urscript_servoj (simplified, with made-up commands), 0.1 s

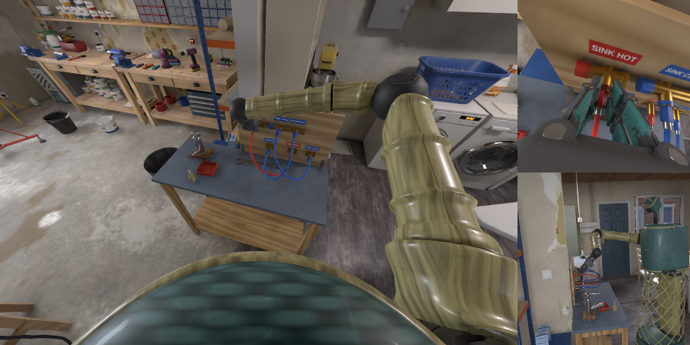R joints 102 19 70 94 -124 -77 -78, 898 23 1115, 65 -21 -73, -31 -95 0, 19. Torso joints 777. Head 0 49. Camera 129 0 1623, 66 0 -75, 0 -100 0
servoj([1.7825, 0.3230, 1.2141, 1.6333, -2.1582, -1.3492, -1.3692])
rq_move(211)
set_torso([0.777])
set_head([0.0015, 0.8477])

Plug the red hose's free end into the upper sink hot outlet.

servoj([1.7846, 0.3243, 1.2149, 1.6371, -2.1553, -1.3570, -1.3623])
rq_move(165)
set_head([0.0040, 0.8477])
